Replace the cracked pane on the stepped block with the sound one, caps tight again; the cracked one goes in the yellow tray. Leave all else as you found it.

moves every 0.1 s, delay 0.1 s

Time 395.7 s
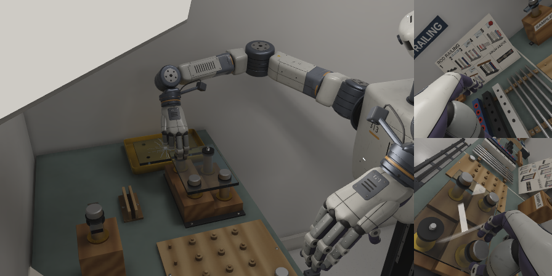C531 R478667518499600500553500415043t515518624i524576626m506576625r490540566l478539559e535615570 L552614364500600500595500531096t515512623i521394624m504394625r487393622l472396602e630613329

R500500500501436500500
R500500500501437500500t500508500i500491499m500492500e474497450
R500500500502440500500t500502500i500498500m500499500e482488456
R500500501502445500500t500502500i500496500m500498500e489477463
R500499501502462500500t500503500i500495500m501495500
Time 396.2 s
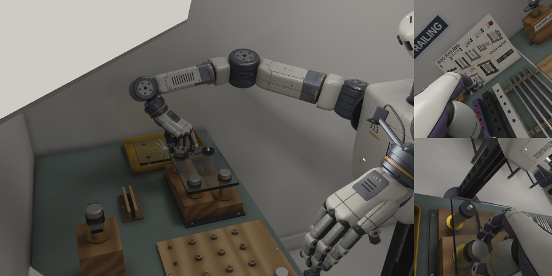C531 R478668517500600499600500499037t515521624i524572626m506573625r490540566l478539559e525611548 L552614364500600500595500531096t515512623i521394624m504394625r487393622l472396602e630613329

R500499501501482500500i500494500m500495500
Ri500494500m500495500
Rt500501500i500498500m500499500
Rt501506499i499496499m500498499r500500499l501500499
R500500500501511500500t501512497i499494498m500495498r500500497l501500497e501498502
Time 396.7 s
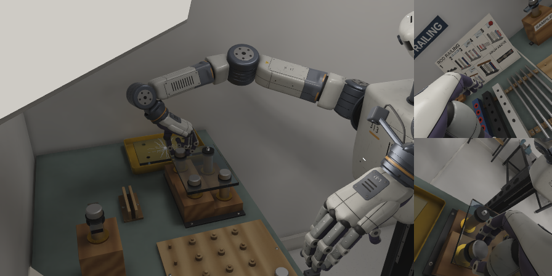C531 R479668518500600499599500514029t515523624i524568626m506568625r490540566l478539559e524609546 L552614364500600500595500531096t515512623i521394624m504394625r487393622l472396602e630613329

R500500500500532500500m500496498
R500500500500552500500t501512498i499493498m500495499r500500497e509501525
R500500501499561500500t501511498r500500497l501501498
R500500500500563500500t502512498i499492498m500495499l501501498
R500500500500563500500t502514497m500494498r500500497l500501498
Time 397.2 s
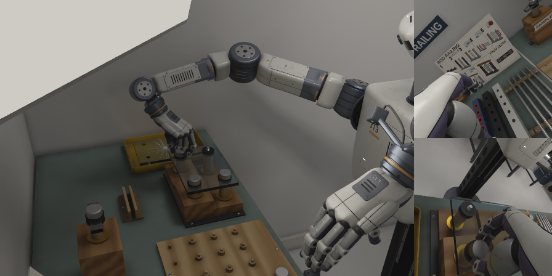C531 R478668518500600500581500442027t514525624i524567625m506567625r490540561l479540555e529610558 L552614364500600500595500531096t515512623i521394624m504394625r487393622l472396602e630613329

R500500500500563500500t503515496i499491498m500493498r500500497l500500498
R500500501499563501500t503516496i498491498l500500498
R501500500499563501500r500501497l500501498
R501500500499560501500
R501500500500556500500
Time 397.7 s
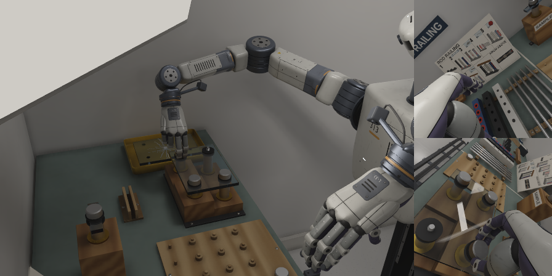C531 R478668518500600500492500400026t515525624i524567626m506566625r490541557l479541552e547611582 L552614364500600500595500531096t515512623i521394624m504394625r487393622l472396602e630613329

R501500500500551500500r499501499l500501499
R501500499500546501500
R501500499500544501500
R501500499500543501500r500502499e509504507
R501500499500543500500e502509503
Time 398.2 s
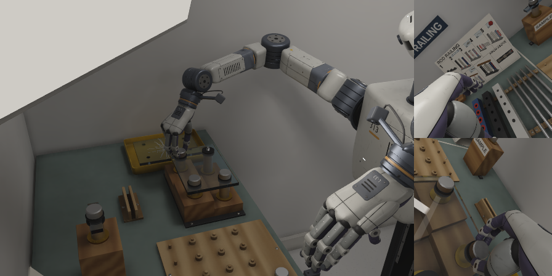C531 R478668518500600499429500430026t514525624i524567626m506567625r490541557l478542551e556612590 L552614364500600500595500531096t515512623i521394624m504394625r487393622l472396602e630612329

R501500499501545500500e495509498
R500500499501548500500
R500500499501551500500
R500500499501556500500t505516496
R500500499502561500500
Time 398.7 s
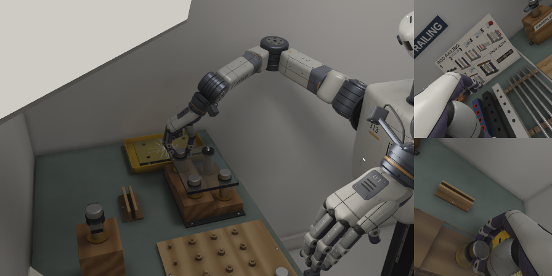C531 R478668518501600498400501500026t514526624i524567626m506567625r490543556l478542551e550612585 L552614364500600500595500531096t515512623i521394624m504394625r487393622l472396602e630613329

R500500499502563500500e460483457
R500500499502563500500
R500500499501563500500e465488452
R500500499501563499500
R500500499501563498500e473488450
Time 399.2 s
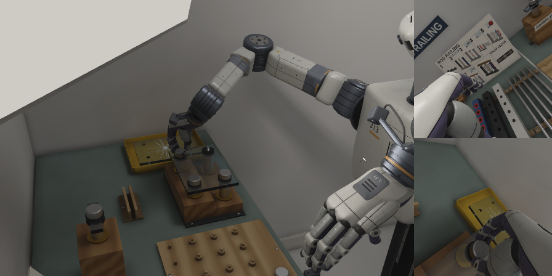C531 R478668518499600498458501591026t512526624i524567626m507567625r490543556l478542551e534607565 L552614364500600500595500531096t515512623i521394624m504394625r487393622l472396602e630613329

R500500499501563498500t508516496m499492497e479485452
R501500499501564499500e483485455
R500500499501561500500t509512498i499493498m499493498e487495465
R500500500501542499500t502504499i499497499m500498499
R500500500501518499500t498499500i500501500m501502500
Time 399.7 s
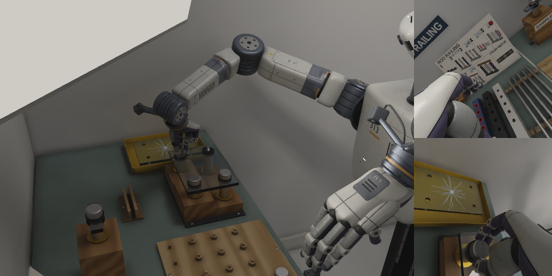C531 R479668518499600499545501589026t511526624i524567626m506567625r490543556l478542551e526603547 L552614364500600500595500531096t515512623i521394624m504394625r487393622l472396602e630612329

R499500500500484499500t500497500i499503500m501504500
R499500500500457500500t501495500i499505500m501506500e509489515
R500499500500441500500t504492500i499509499m500509500r500498504l501498502
R501499500501438500500t504494500m500505500r500499503l501497503
R501499500500438500500i500504500m499502500r500498507l500499504e522494539
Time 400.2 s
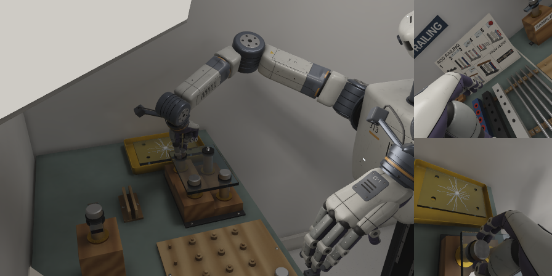C531 R478668517500600500488500599043t512518624i523576625m507576625r490541559l479540553e531599555 L552614364500600500595500531096t515512623i521394624m504394625r487393622l472396602e630613329

R500501500500438500500t503506500i500494500m499494500r500499508l500499507
R500500500500438500500t501511500i500489500m499489500e529513551
R500500500500442500500t501508500i500492500m500493500r500500503
R500499501500461501500i500499500m500499500l500500501
R500500500500482501500t501508498i500498499m500498498r500500497l500501498
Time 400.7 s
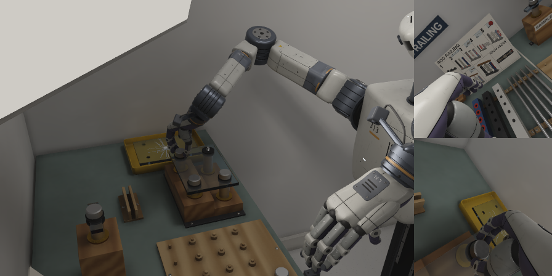C531 R479668518501600500415500553029t515525624i524569625m506569625r490540566l479539560e543604576 L552614364500600500595500531096t515512623i521394624m504394625r487393622l472396602e630613329

Rt501515496i499495499m500495498l501500497
Rt500515496i499494499m500494498r500500497l501501497
Rt500515496i499493499m500492498r500500497l501501497
R499499501499513500500t501522493i499490497m500489496r500500497
R499499500499535499500t502525492i499488497m500488496r500500497l500500498e481490474
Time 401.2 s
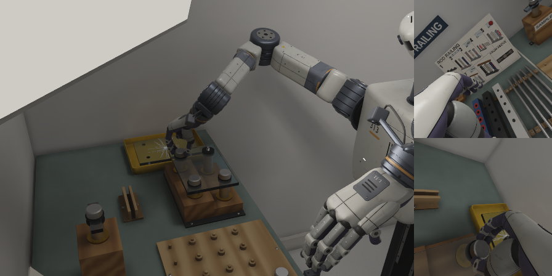C531 R479668517500600500412500547027t515527624i523568625m506568625r490541562l479540556e543604576 L552614364500600500595500531096t515512623i521394624m504394625r487393622l472396602e630613329

R499499500500553499500t502527491m500487496r500500497l500500498
R500499500501562499500t505527491l500500498
R501499501501563500500t510527491r500501497l500501498e473498455
R502499502500564500500t514527491m499485494l500501498
R503499501500563499500t516526491e481503462
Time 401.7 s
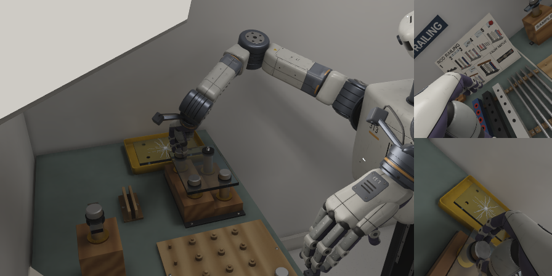C531 R478668517500600500480500598024t505528623i525565625m507568625r490541558l479541553e530602556 L552614364500600500595500531096t515512623i521394624m504394625r487393622l472396602e630612329

R500499500500563499500t517524492m499489496r499501499l500501499e485502465
R497499499500551500500t518521494m499493498
R495499500500530501500t520517495m499497499
Rt519513497i498492498r500501499
Rt517510498m500499500
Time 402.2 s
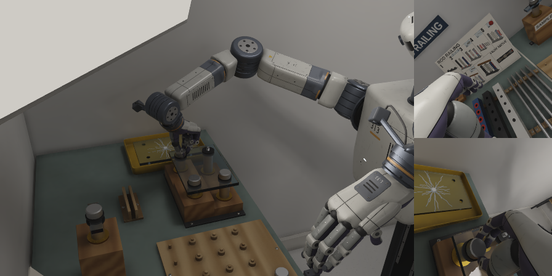C531 R480668517500600500554499584019t506532622i524568625m506563624r490542557l478542551e526604546 L552614364500600500595500531096t515512623i521394624m504394625r487393622l472396602e630613329

Rt516509498i498492498m500499500r500501499
Rt512507499i498494498
Rt504503500i500498500m500499500
Rt499500500i500501500m500501500
Rt500498500i501503500m500503500r500499500
Rt501496500i500505500m500505500
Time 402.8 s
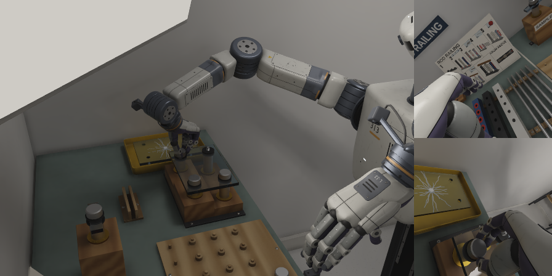C531 R479668517500600500554500584024t505529623i524570626m506566624r490543556l478542551e526604546 L552614364500600500595500531096t515512623i521394624m504394625r487393622l472396602e630613329

Rt506488501i500509500m500511500r500500503l501498503
Rt510488501i499504500m501511500r500499504l500499503
Rt509491501m501507501r500499507l501498505
Rt505498501m501501501l500499503
Rt501501500r500499505l500500502
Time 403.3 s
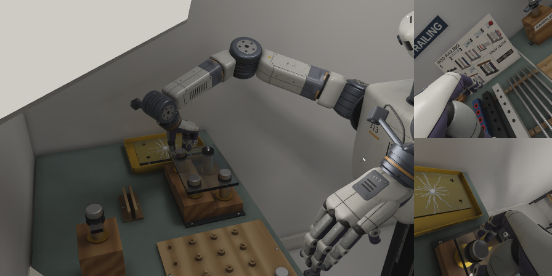C531 R479668517500600500554500584045t515516624i524576625m507577625r490541562l478540556e526604546 L552614364500600500595500531096t515512623i521394624m504394625r487393622l472396602e630613329

R500499500t499500500i500501500m499500500l500500502
R500492500t500499500m500501500r500500502e502489497
R501484499500499500500t500499500m500501500e504482496
R506479490500494500500r500500501l500500501e505479495
R514480480500488500500
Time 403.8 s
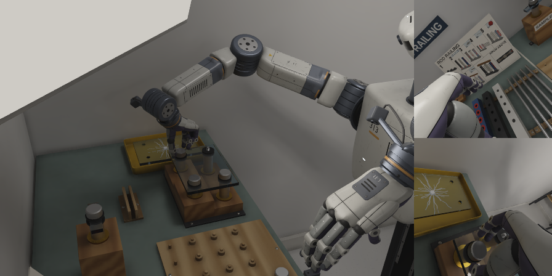C531 R479664517500600500553500584045t515517624i524577625m506577625r490541566l478540558e527598545 L552614364500600500595500531096t515512623i521394624m504394625r487393622l472396602e630612329

R523487466500480500500l501500501
R529494457500474500500e505478486
R532499452500470499500e504477480
R533499451500470499500l500499501e503480479
R533500452500470499500e501487479
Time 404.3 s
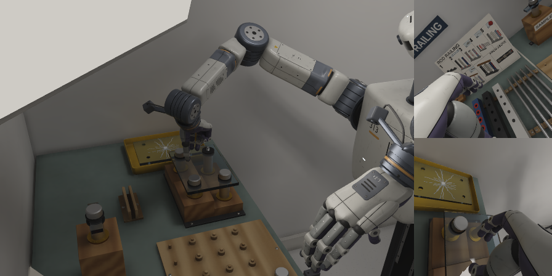C531 R491660499500600500518500598045t515517624i524577625m506577625r490540566l479540559e529589539 L552614364500600500595500531096t515512623i521394624m504394625r487393622l472396602e630612329

R533500452500470500500
R533500451500470500500
R533499451499470500500
R533499451499470500500e505484468
R533499452500470500500e510478464
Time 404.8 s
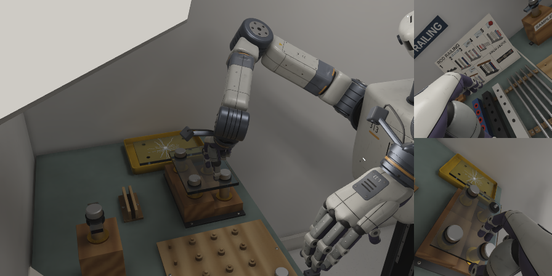C531 R509659474500600500464500593045t515517624i524577625m506577625r490540566l479539560e530584526 L552614364500600500595500531096t515512623i521394624m504394625r487393622l472396602e630612329

R533499452500470500500e510481463
R533499452500470499500e508490466
R532499451500470499500e505497468
R532500451500470500500e502503469
R532500451499470500500e503504469
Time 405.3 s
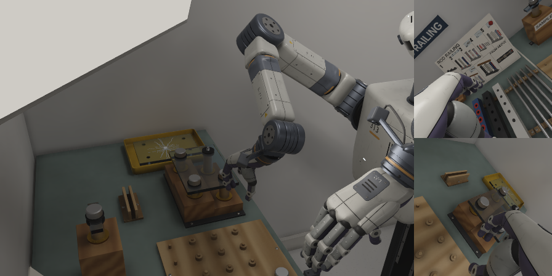C531 R523659453500600501426499568045t515517624i524577625m506577625r490540566l479539560e533579509 L552614364500600500595500531096t515512623i521394624m504394625r487393622l472396602e630613329

R533501451499470500500e505502469
R532505453499468500500e507502469
R531513455500467500500
R527527461500465499500
R521540469500464499500
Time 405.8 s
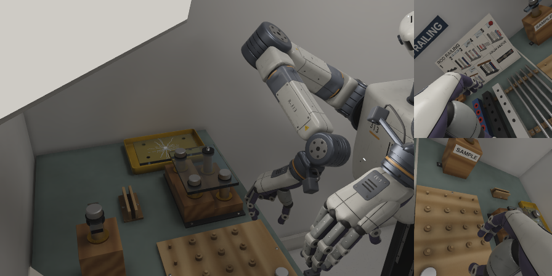C531 R538662430499600500402499521045t515517624i524577625m506577625r490540566l479539560e535582494 L552614364500600500595500531096t515512623i521394624m504394625r487393622l472396602e630612329

R514550479499466500500e491525487
R509553486499469500500
R506544492499477500500e487530497
R504532496500484500500e486532501
R501517498499492500500e490521504
